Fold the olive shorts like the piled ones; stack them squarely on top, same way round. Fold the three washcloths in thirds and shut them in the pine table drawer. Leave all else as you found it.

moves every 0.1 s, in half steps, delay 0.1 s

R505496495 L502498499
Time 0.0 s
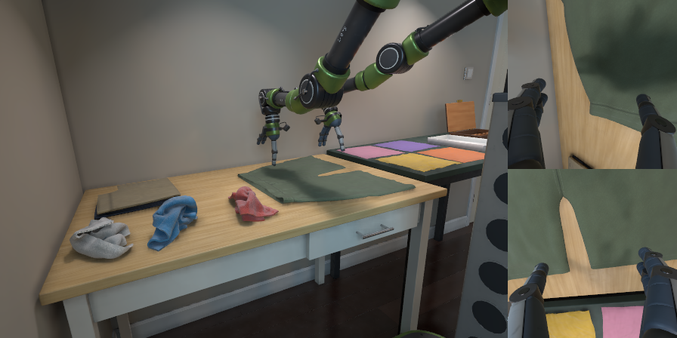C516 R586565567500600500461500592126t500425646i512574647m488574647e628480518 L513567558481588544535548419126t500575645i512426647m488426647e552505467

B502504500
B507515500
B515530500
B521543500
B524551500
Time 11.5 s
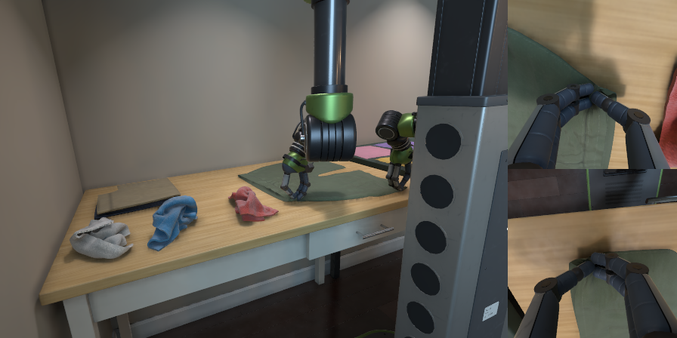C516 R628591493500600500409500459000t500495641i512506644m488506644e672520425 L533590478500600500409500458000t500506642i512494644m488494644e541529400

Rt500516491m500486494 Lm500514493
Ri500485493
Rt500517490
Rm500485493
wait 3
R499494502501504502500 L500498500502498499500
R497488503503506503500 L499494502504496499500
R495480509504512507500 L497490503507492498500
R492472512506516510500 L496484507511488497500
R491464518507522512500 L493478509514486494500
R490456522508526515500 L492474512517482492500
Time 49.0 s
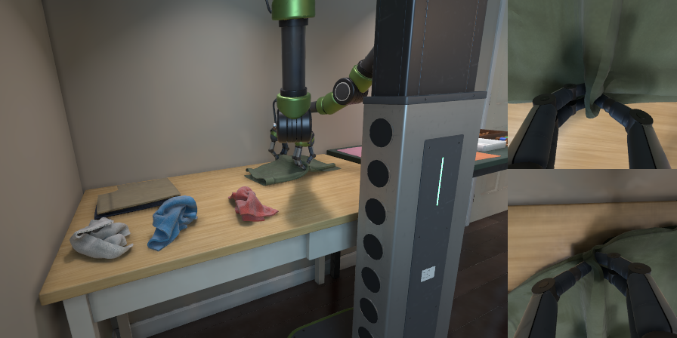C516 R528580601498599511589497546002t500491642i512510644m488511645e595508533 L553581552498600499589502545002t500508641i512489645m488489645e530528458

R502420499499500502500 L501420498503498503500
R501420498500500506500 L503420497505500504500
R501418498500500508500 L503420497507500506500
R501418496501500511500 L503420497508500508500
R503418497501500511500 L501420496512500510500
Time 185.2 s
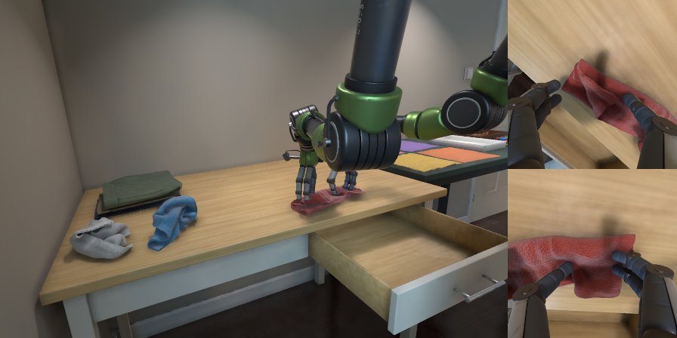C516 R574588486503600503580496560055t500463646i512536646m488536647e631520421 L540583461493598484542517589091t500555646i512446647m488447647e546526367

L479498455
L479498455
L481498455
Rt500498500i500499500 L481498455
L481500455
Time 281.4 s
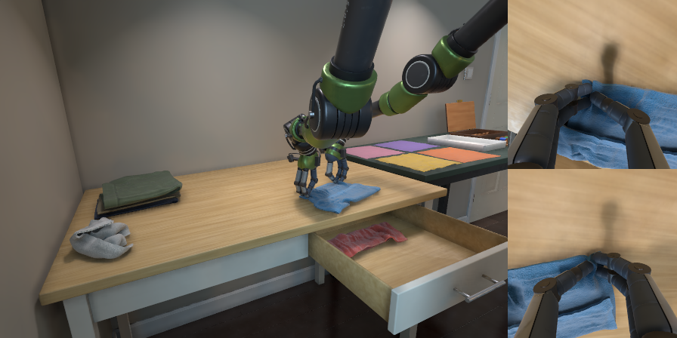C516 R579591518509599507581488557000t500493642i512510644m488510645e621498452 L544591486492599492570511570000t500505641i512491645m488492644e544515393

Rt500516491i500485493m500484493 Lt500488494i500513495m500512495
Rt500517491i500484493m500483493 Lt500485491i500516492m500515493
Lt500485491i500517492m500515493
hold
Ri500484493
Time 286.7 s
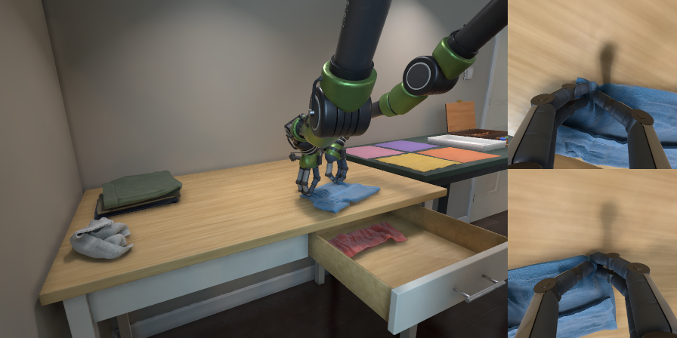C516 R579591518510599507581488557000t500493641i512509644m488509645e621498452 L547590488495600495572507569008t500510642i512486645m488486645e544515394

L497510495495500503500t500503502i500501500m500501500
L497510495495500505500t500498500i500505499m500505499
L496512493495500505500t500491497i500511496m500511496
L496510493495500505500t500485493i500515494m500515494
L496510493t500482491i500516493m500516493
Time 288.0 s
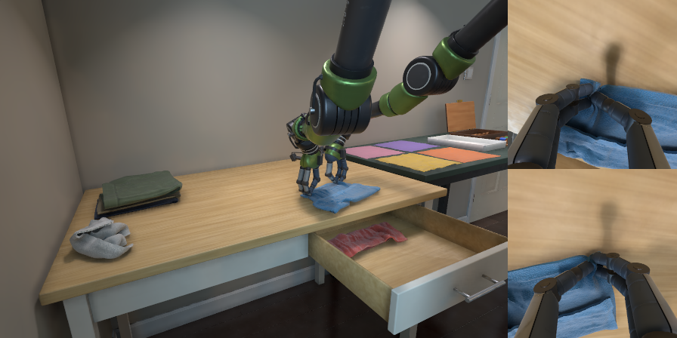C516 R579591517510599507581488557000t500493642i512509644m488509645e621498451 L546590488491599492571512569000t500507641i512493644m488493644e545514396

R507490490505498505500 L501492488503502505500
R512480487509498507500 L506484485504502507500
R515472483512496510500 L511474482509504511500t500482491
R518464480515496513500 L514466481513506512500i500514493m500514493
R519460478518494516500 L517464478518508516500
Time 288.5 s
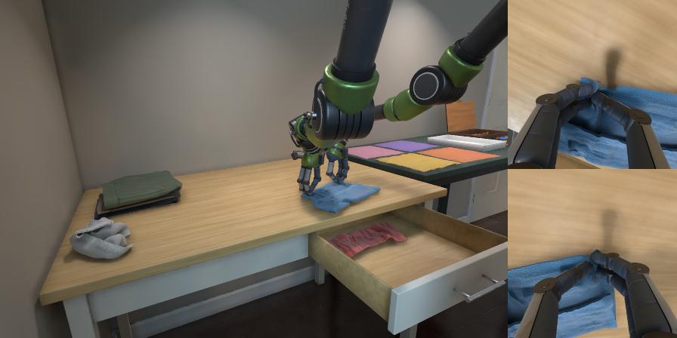C516 R580588516506599511581489558000t500493642i512508645m488508644e626508442 L547588486487599495572512569000t500506641i512493644m488493644e546517390

R521462477522492519500 L517464478522510519500i500515493
R521466477526492520500 L517468478523510521500
R521470477528492520500 L516472480523512521500t500482490
R519474476527492522500 L516476480523512521500
R519478478527492522500 L516480480523512521500
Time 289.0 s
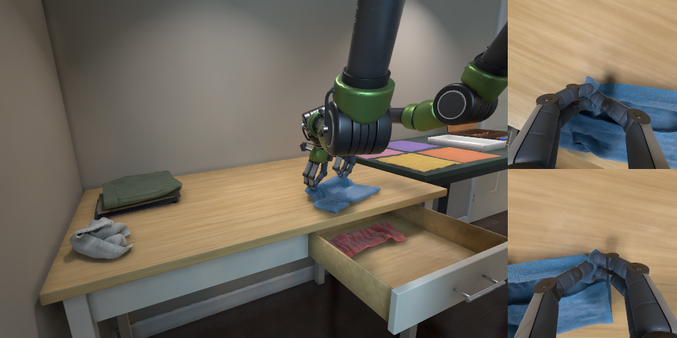C516 R583582512493596526579490560000t500493642i512508644m488508644e635519427 L550582483476596510575512565000t500506642i512493644m488493644e549523378

R519482478527492522500 L517484478525510522500
R519484478527492522500 L516486480525510523500
R519488478527492522500 L516490480525510523500
R518490480527492522500 L514492481525512522500
R518494480528492520500 L516494480523512521500
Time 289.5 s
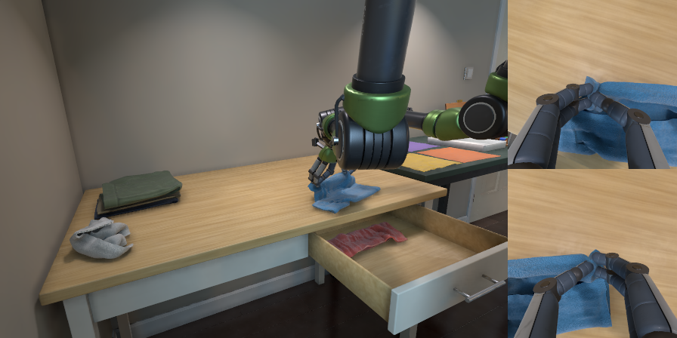C516 R586579508477588541577491563000t500493642i512508644m488508644e642525414 L553579480463589528578513562000t500506641i512493644m488493644e551526366

R516498480528492520500 L514496479523512521500
R516500480526492520500 L516498480523510521500
R516502480525490522500 L514500481525510522500
R518504480527490522500 L514504481525512522500
R518506480527492522500 L514506481525512522500
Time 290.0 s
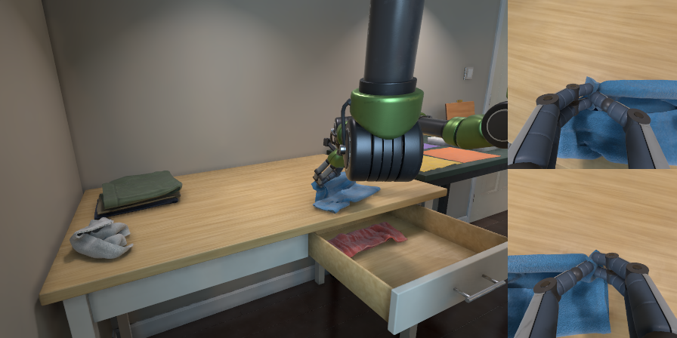C516 R589578505463575554575490566000t500493642i512507644m488508644e646527403 L556578477454577544580514558000t500506641i512493644m488493644e551527356

R518508480527492522500 L516508482525512522500
R516510480527492522500 L516510480525512522500
R516512480527492522500 L516514480525510522500
R519516478525492522500 L517516478523510521500
R519518476525492522500 L517516478523510521500
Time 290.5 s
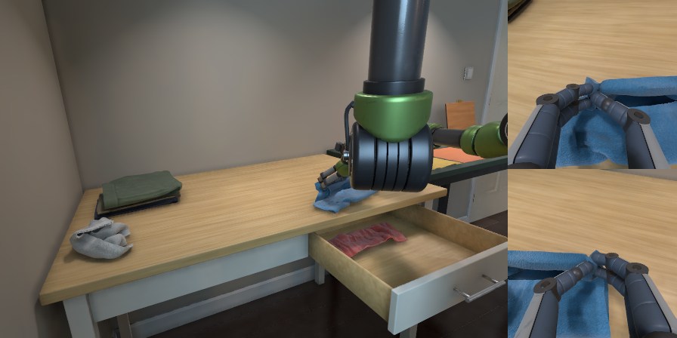C516 R592580502449558563572489568000t500493642i512507644m488508644e649528395 L559580474448562559582517555000t500506641i512493644m488493644e549528349

R522520475526492520500 L519518476523512521500
R520518474524492519500 L519518476522510519500
R519516476518494516500 L519516478518510516500
R516512480513496512500 L517512482514506510500
R513510485510498507500 L513510485509504507500
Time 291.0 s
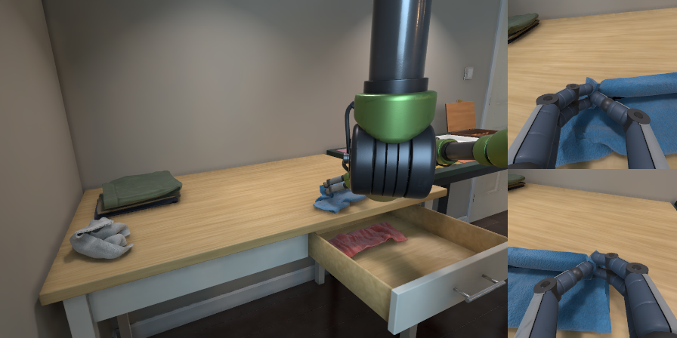C516 R595583498439541568570488570000t500493642i512507644m488508644e650528391 L562583470445546570583520552000t500506641i512493645m488493644e548528345

L509506490
L504504493501502502500
R501500496
hold
hold
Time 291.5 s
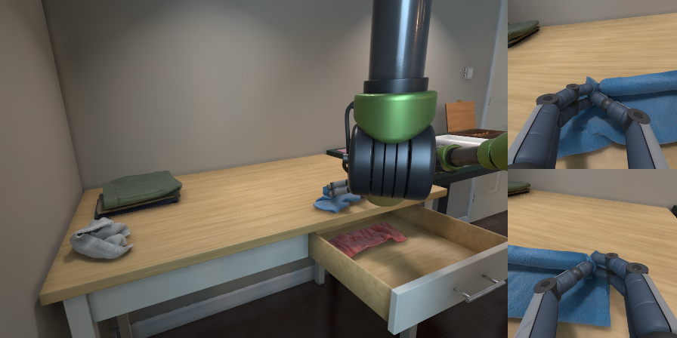C516 R596584496438537569570487570000t500493642i512507644m488508644e650528390 L563584469445542572584521551000t500506641i512493645m488493644e548528344

hold
R502500494 L501500496
R505500491 L504500493
R510502488 L508500488
R510502486 L510502486
R510502486 L510502486
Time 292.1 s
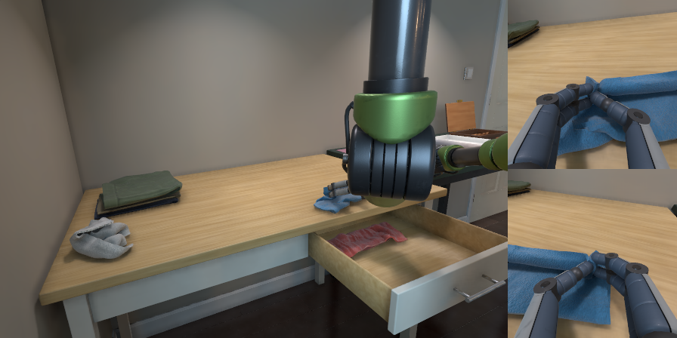C516 R597584495438537569570487570000t500493642i512507644m488508644e650528389 L564584468446543572584521551000t500506641i512493645m488493644e547528344

R510500488t500517491m500485493 L510502488m500514494
R508500492t500511495i500491496m500490496 L505500489t500489494i500510495m500509496
R509498496t500499501i500502500m500501500 L503498488t500502501i500499500m500498501
R509496496t500488503i500511502m500510502 L501496488t500513504i500489502m500489503
R511496497t500488504m500510502 L500496485i500490502
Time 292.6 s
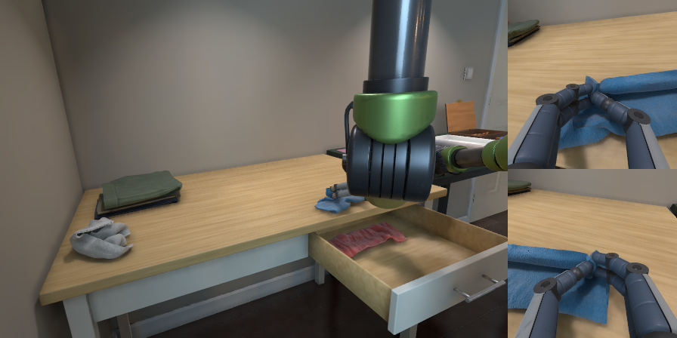C516 R599584494438537569570487570002t500491643i512510645m488510645e650528388 L565585466445543572584521551001t500509643i512490645m488491645e547528343

R514494496t500483503i500514502m500514502 L500494484t500517503i500486502m500486502
R516494494t500493501i500506501m500506501 L503494482t500506501i500495501m500494501
R520492489t500492500i500508500m500508500 L506492479t500508500i500492500m500492500
R521490485t500497500i500504500m500504500 L509490476t500503500i500496500m500496500
R519488483t500489500i500511500m500512500 L511488476t500511500i500489500m500489500
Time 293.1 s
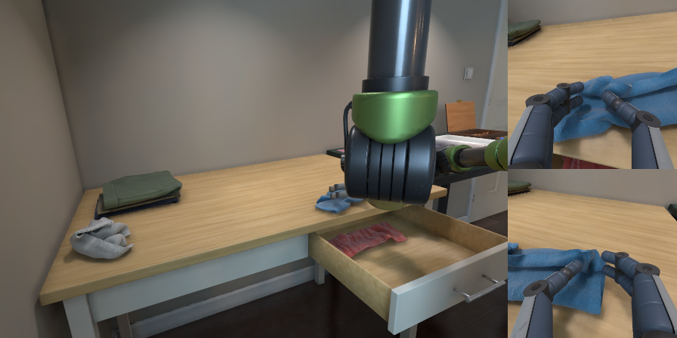C516 R602583493438537569570487570031t500475645i512523646m488523646e650528386 L566584462446543572584521551030t500524645i512477647m488477647e545528340

R517488482t500485500i500516500m500516500 L512488479t500516500i500484500m500484500
R516484482496500499500 L514486481499498498500
R514482481493500496500 L514482481495498495500
R511480482486502490500 L513480483491494487500
R509478484479504486500 L511480484486492482500
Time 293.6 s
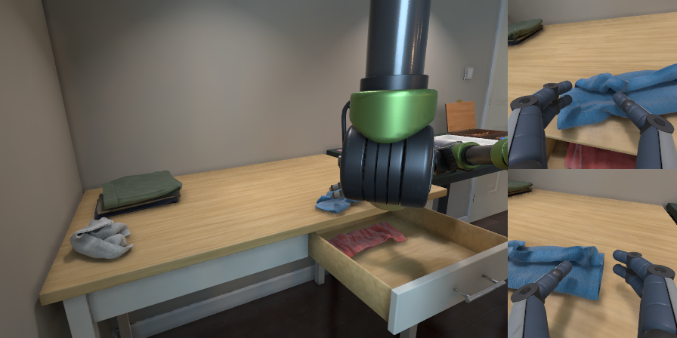C516 R605581489439541568570488570061t500461645i512538646m488538646e650528382 L569581459446545571584520551061t500540645i512462647m488462647e544528338

R506478487476506483500 L508478488482490476500
R503478488472506480500 L505478489480490474500
R501480490470506479500 L502480492478490473500
R498480493470504479500 L500480494478490473500
R495480496470504479500 L497482497478490473500
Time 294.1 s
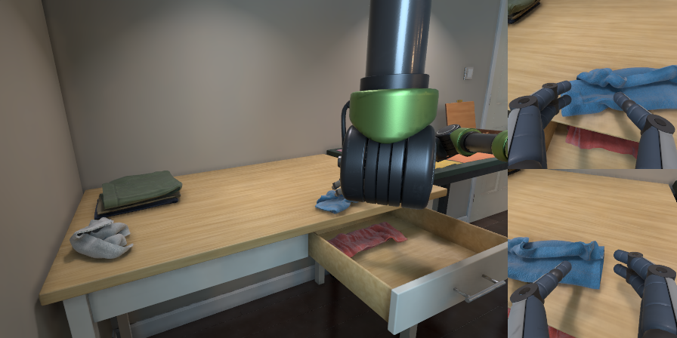C516 R606577487448560561571491570061t500460645i512539646m488539646e650528381 L570578457450562560583513555061t500540645i512462647m488462647e544528337

R492482498470504479500 L494482498478490473500
R490482499470506479500 L494482500478490473500
R487482501470506479500 L491482502478490473500
R484482504470506479500 L486482504478490473500
R482482505470506479500 L484484506478490473500
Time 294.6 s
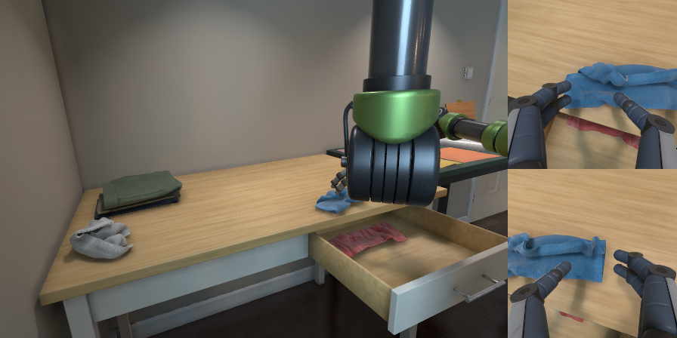C516 R605575487459577549573495568061t500460645i512539646m488539646e650528387 L568575457459579547580506559061t500540645i512462647m488462647e546528340

R477482508470506481500 L481482509478490473500
R476484510470506481500 L478484511480490474500
R476486510474504482500 L478486511482490476500
R476488510478504483500 L480488511483492481500
R481490507481502486500 L483490510486494484500
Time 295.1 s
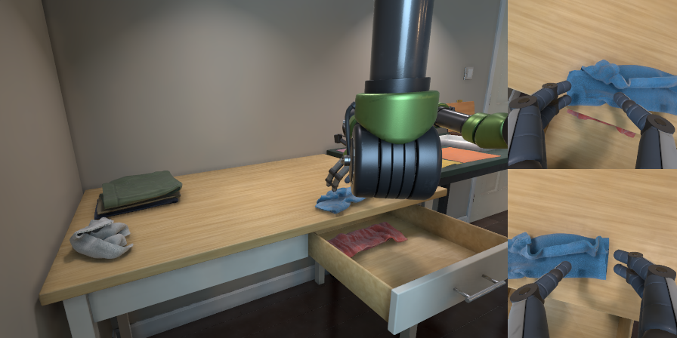C516 R601573489471589534575499566061t500460645i512539646m488539646e648528397 L565572459471590533577501564061t500540645i512462647m488462647e548528345

R484492506486502490500 L486492506489494489500
R491494502 L491494504494496492500
hold
R499496498498500499500
hold
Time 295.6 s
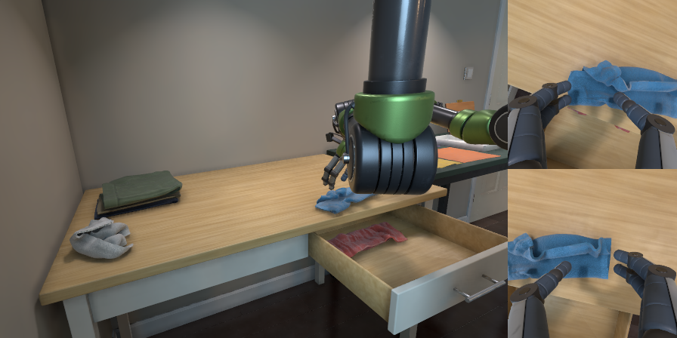C516 R599572490476593529575499566061t500460645i512539646m488539646e647527402 L563572460476593528575500566061t500540645i512462647m488462647e549528348

hold
hold
R499498502498502499500t500504500i500496500m500496500 L499498504498500499500t500496500i500504500m500504500
R498498506499504498500t500512500i500488500m500488500 L498496508496498501500t500495500i500505500m500505500
R497496510495510496500t500512500i500488500 L498494516491496502500t500495500i500505500m500505500
R498494514493514494500t500512500i500488500m500488500 L495492524487494501500t500499500i500501500m500501500
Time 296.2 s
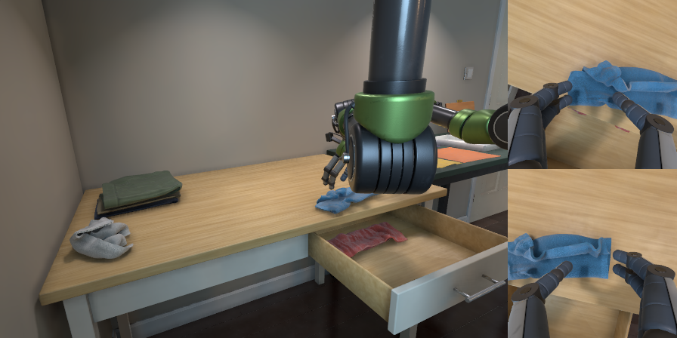C516 R599571490476593528576500565049t500467646i512533647m488533647e646527403 L563571461475593527575501566055t500537645i512465647m488465647e549528350

R497492520490518491500t500504499i500497499m500497499 L493492531481492501500t500494499i500505499m500505499
R495494524489522489500t500512497i500491498m500491498 L491492539477490500500t500498500i500502500m500502500
R495496526487524488500t500502500i500499500m500499500 L493494542473488501500t500495499i500504499m500505499
R495498526485526486500t500509498i500492499m500493499 L492496543471486500500t500501500i500500501m500499500
R496500522483528485500t500497501i500500501m500500501 L493500542471486500500m500499500
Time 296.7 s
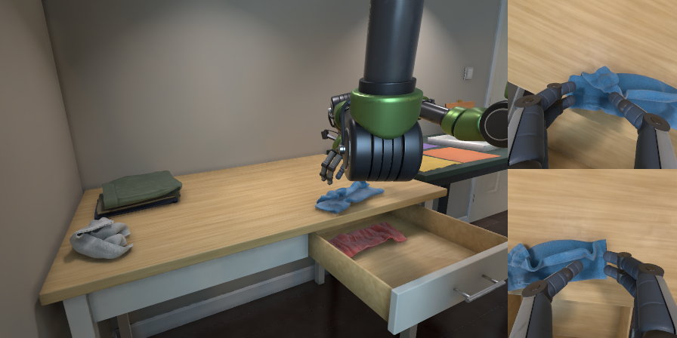C516 R598571495486596523584499554027t500479644i512523646m488523646e644526409 L561571467474596512571511570046t500532645i512469646m488469646e551526365

R496502522483528485500t500504500i500497500m500497500 L491504539471486500500
R495506517485528487500t500496502i500502501m500502501 L492508535471488500500
R495510517485528487500t500497501m500501501 L493512533470488502500
R494514515485528486500 L494516529470488502500
R496516513485528486500 L494520528471486500500
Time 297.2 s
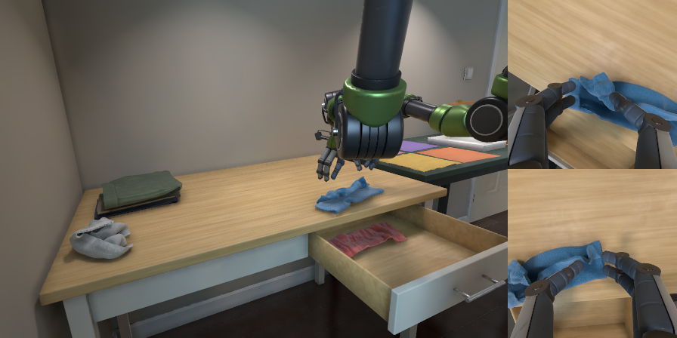C516 R598572499498599514592496538027t500478645i512522646m488522647e641524416 L560572474473596491565525572049t500534645i512468647m488468646e553520383

R497518512485528486500 L494522521471486500500
R498522508485526486500 L495526519473486501500
R498526506488522490500 L494530513477490500500
R499530504491514493500 L493534510485494500500
R499532502 L493538504
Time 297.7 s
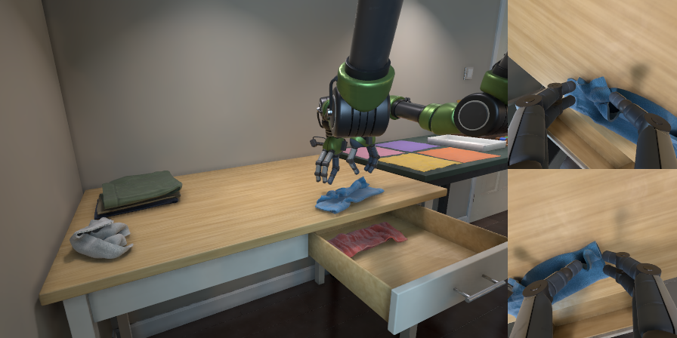C516 R597577501509600503597490522029t500476645i512522646m488523647e639522421 L559577478474592471558539571049t500534645i512468647m488468646e554513397

R500532500 L494540500
R501530498 L495538495
R501526496 L496534493
R501520496 L496526493
R501516496 L498520493
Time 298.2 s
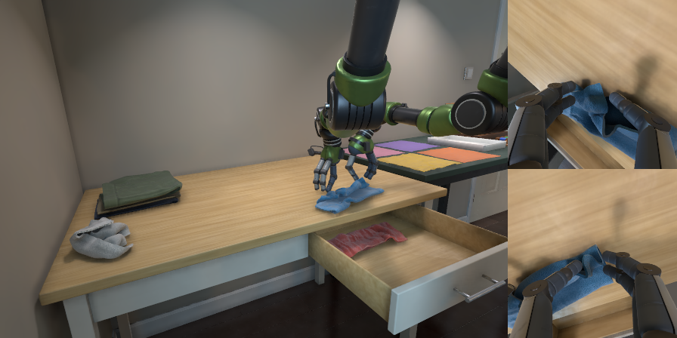C516 R598583501510599502597490521029t500476645i512522646m488523647e638521422 L558585478474591469558541571049t500534645i512468647m488468646e554512398

L497512495500500500500
hold
hold
hold
R501500496 L494498490i500501499
R502500494 L490500485t500496500i500504499m500503500
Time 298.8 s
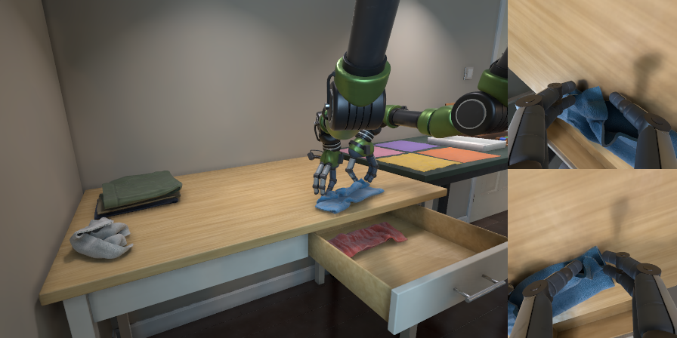C516 R598585501510599502597490521029t500476645i512522646m488523647e638521422 L558587478474591469558541571049t500534645i512468647m488468646e554512398

R502500492 L486500482t500497500
R502500492m500499500 L486502482t500494499i500505499m500505499
Rt500504499i500497499m500496499 L488502482t500483496i500513497m500513497
R499500496t500503500i500497500m500496500 L492500485t500474491i500521494m500521494
Rt500505499i500496499m500496499 L493498488t500475490i500521494m500521494
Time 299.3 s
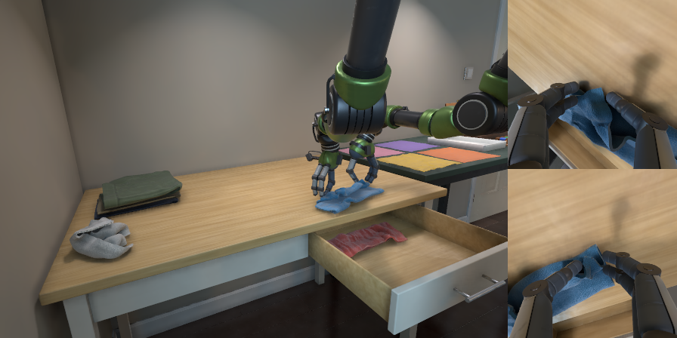C516 R598585500510599502597490521026t500478645i512521646m488521646e639522421 L555588475474591469558540571028t500522643i512478645m488476645e552514395

Rt500512496i500490497m500490497 L493498488t500484494i500515496m500515496
R499498498t500521491i500483494m500483494 L494496490t500490498i500511498m500511498
R497498497t500523489i500482493m500481493 L494496490i500507499m500508499
Rt500517492i500485495m500485494 Li500506499m500509498
Rt500509496m500489496 L498496493t500493498i500507498m500510497
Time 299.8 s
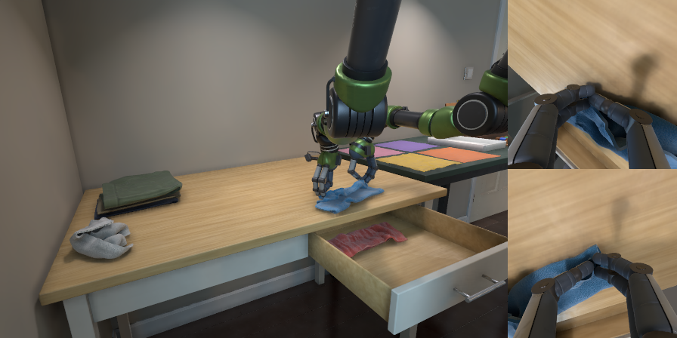C516 R598585500510599502597490521000t500498637i512505641m488506642e639522421 L554587473474591469558541571000t500503638i512496641m488492642e552515393

Rt500506499i500493499m500492498 Li500507498
R499498498t500505499i500495499 L501498498t500494498m500508497
Rt500504500i500496499m500494498 Lt500495499i500505499m500508498
Ri500496499m500494498 Lt500494498i500506498m500509497
L501498498t500492497i500507497m500510496
Rt500507497i500493498m500492497 Lt500489495i500510496m500513495
Rt500513493i500488495m500487494 Lt500487493i500512495m500515493
Rt500514492i500487494m500486493 Lt500486493
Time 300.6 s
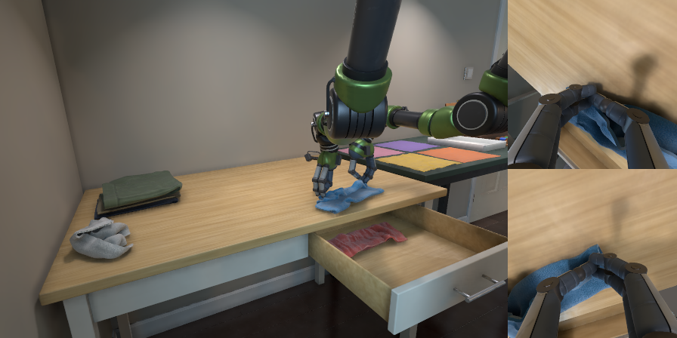C516 R597585500510599502597490521000t500500640i512503643m488503643e639522421 L554587473474591469558541571000t500502640i512498643m488494644e552516393

Rt500514492i500487493m500486493 Lt500486492i500512494m500515492
Rm500486493 Lm500516492
Ri500487494 Lt500486492
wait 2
R499496498502498501500t500509495i500491495m500491495 L501494498502498499500t500491495i500508496m500511495
R499490498502496501500t500490503i500509501m500508501 L500490500504498499500t500510503i500489502m500493501
R499484498501492502500t500470506i500522503m500522503 L498484499509496498500t500531506i500473504m500473503
R499480498503488505500t500464506i500529503m500529503 L498480499511496499500t500538506i500466504m500466503
R501474498502484507500t500469504i500527503m500526503 L498474501515494498500t500534503m500469501
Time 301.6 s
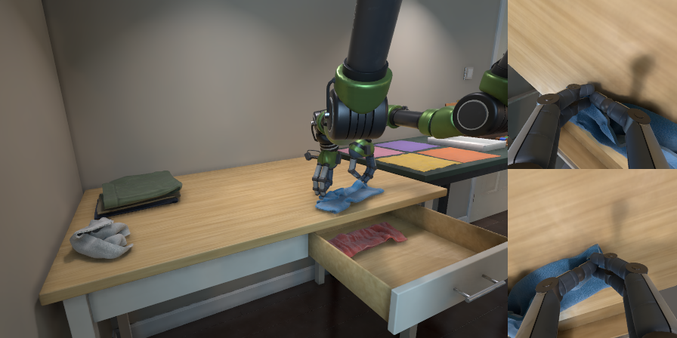C516 R597584500509600503597490523012t500484644i512514645m488514645e639522421 L554586474475592471557538573019t500518644i512484646m488481646e552517391

R501472496504480507500i500519501m500519501 L501470504519492497500i500479500
R502468494504478507500 L500470506522490496500
R502470492504478507500 L502470507522490496500
R501470490504478507500 L504470507522490496500t500501500m500499500
R503472490504478509500 L506470508522490496500
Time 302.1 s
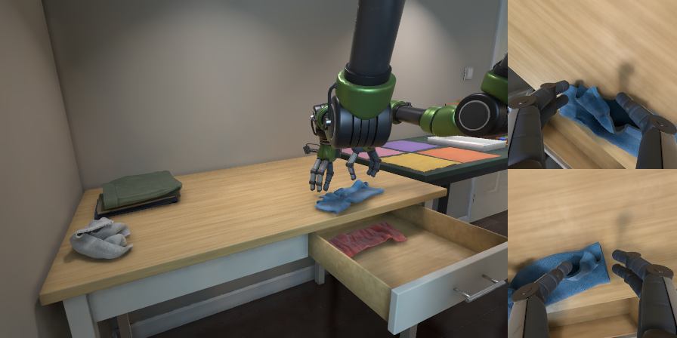C516 R597579500503600506593494535059t500461646i512537647m488537647e640522420 L555581475479596481554527580070t500544646i512458647m488457647e551520384

R503474488504476509500 L508472508522490496500
R503476488504476509500 L508474508522490496500
R504478487504478507500 L509476511522490496500
R502478484504478507500 L511478511522492496500
R502482484504480507500 L511480511519492497500
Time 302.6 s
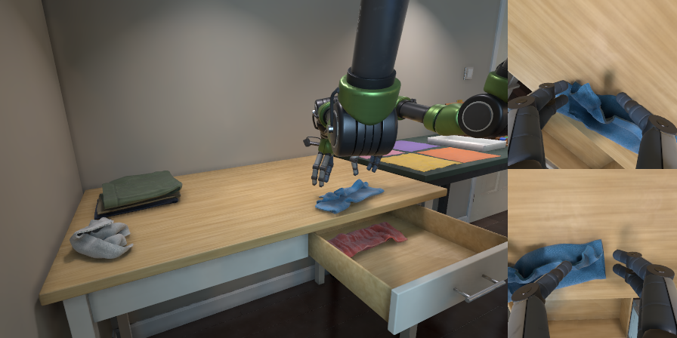C516 R598574498496600509587499549060t500461646i512538647m488538647e641523419 L556576478482598494548514586070t500544646i512457647m488457647e551522379

R502486484504482507500 L512484510518492497500
R504490487503486505500 L508488508515494498500
R503492488501490504500 L509490507
R502494492501494502500 L505494504506498500500
hold
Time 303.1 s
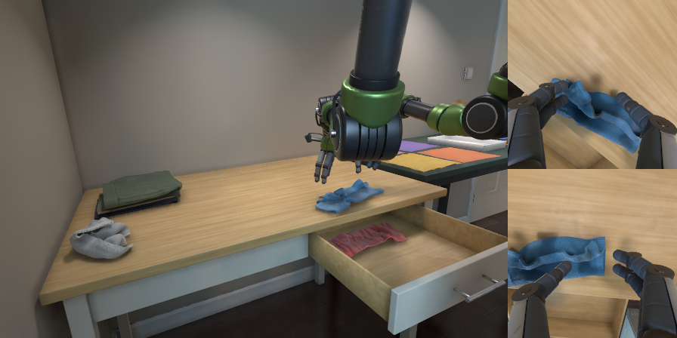C516 R598572495491599510581501558060t500461646i512538647m488538647e642524417 L558573480484599504545504589070t500544646i512457647m488457647e551523376

hold
hold
R500498492 L499500496500502500500t500504500i500496500m500496500
R502498486 L500500492t500507500i500493500m500493500
R503502474501500498500 L502502486498506501500
R505506466503500497500 L503502482495508503500
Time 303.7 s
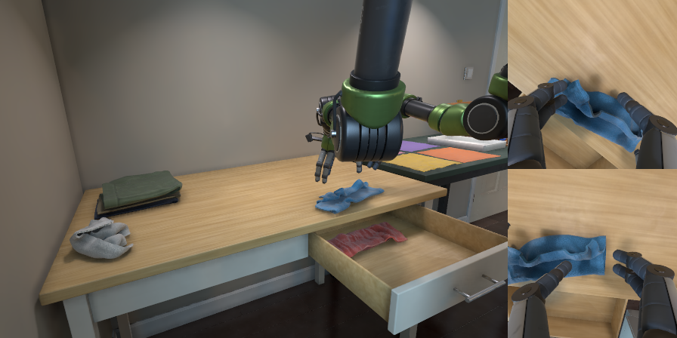C516 R599572494491599511581501559060t500461646i512538647m488538647e642524415 L558573480484599504545503589079t500549646i512453647m488453647e551523375

R506516458 L506504477492512506500
R507528454504500495500 L508504473492514506500
R506538458 L508504471492516506500
R506548462504500495500 L506504471492516506500
R506554471 L505504474492514506500
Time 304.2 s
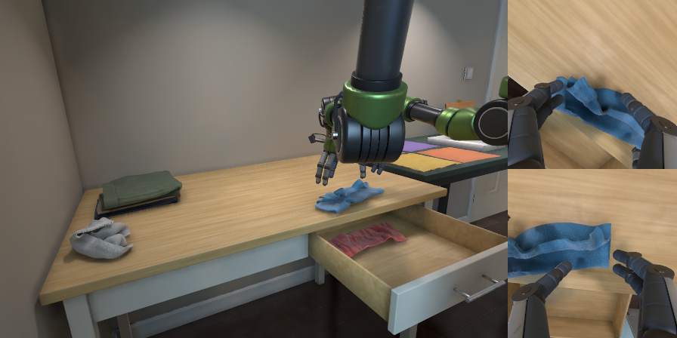C516 R600576487494599513581498559060t500461646i512538647m488538647e644526407 L560574475481598501552509585084t500551646i512450647m488450647e552524374

R504556478 L505504476492512506500
R502554484 L504504478495512505500
R503546490 L505502481495510505500
R502536494 L504502485
R501528496 L503500488498504501500
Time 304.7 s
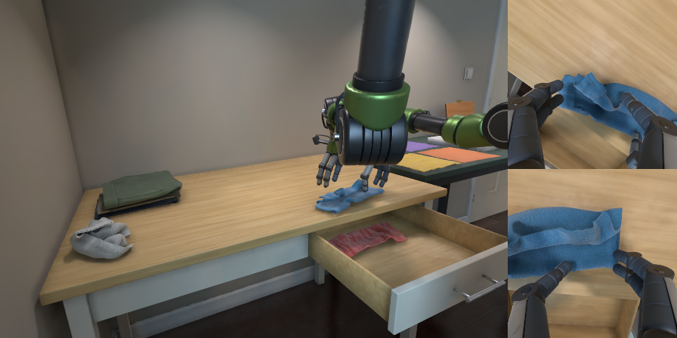C516 R600587484495599513581496559060t500461646i512538647m488538647e645527405 L561575471477597499559515580084t500551646i512450647m488450647e552524372

L500500492498502501500
hold
hold
hold
L501506498
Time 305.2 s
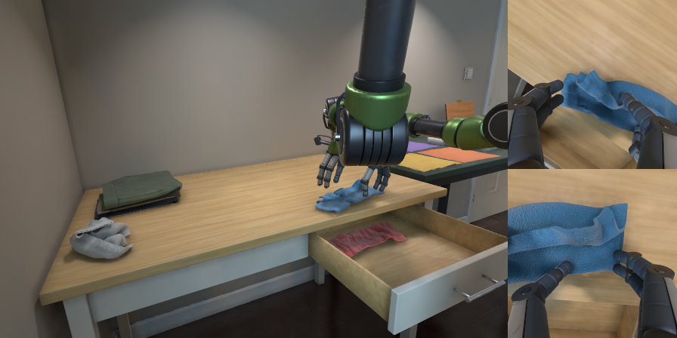C516 R601589484495599513581496559060t500461646i512538647m488538647e645527405 L561575470476597498560516579084t500551646i512450647m488450647e552524372

L501514498
Rt500500499m500500499 L501526498
L501534496
L504538495
Rt500499500 L507536490
